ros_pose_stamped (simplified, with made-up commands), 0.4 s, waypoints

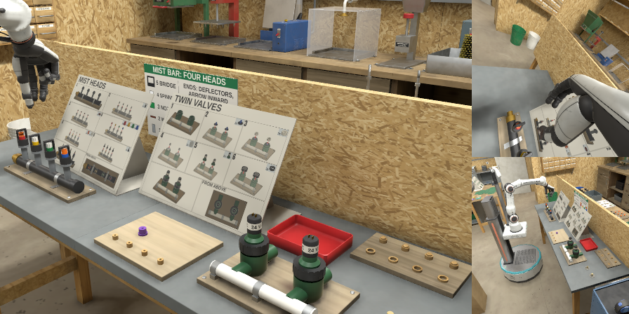R 550 301 228, -1 0 -100, 59 81 0, 60, tips 21 26 177, 34 107 178, 9 108 177, -14 57 94, -30 56 84. Base. Camera 95 -1225 581, 59 73 -35, 77 -63 0
pose: {position: {x: 0.5501, y: 0.3014, z: 0.2275}, orientation: {x: -0.312, y: -0.950, z: -0.001, w: 0.004}}
gripper: {position: 0.0602}
thumb: {thumb_x: 0.0208, thumb_y: 0.0258, thumb_z: 0.1766}
index: {index_x: 0.0340, index_y: 0.1070, index_z: 0.1778}
middle: {middle_x: 0.0089, middle_y: 0.1075, middle_z: 0.1774}
ring: {ring_x: -0.0144, ring_y: 0.0570, ring_z: 0.0940}
little: {little_x: -0.0304, little_y: 0.0555, little_z: 0.0844}
base: {forward: 0.0000, left: 0.0000, turn_left: 0.000}

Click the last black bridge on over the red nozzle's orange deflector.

pose: {position: {x: 0.5573, y: 0.3016, z: 0.2299}, orientation: {x: -0.313, y: -0.950, z: -0.003, w: 0.001}}
gripper: {position: 0.0603}
thumb: {thumb_x: 0.0209, thumb_y: 0.0256, thumb_z: 0.1766}
index: {index_x: 0.0340, index_y: 0.1071, index_z: 0.1778}
middle: {middle_x: 0.0088, middle_y: 0.1076, middle_z: 0.1773}
ring: {ring_x: -0.0145, ring_y: 0.0571, ring_z: 0.0940}
little: {little_x: -0.0300, little_y: 0.0554, little_z: 0.0844}
base: {forward: 0.0000, left: 0.0002, turn_left: 0.000}
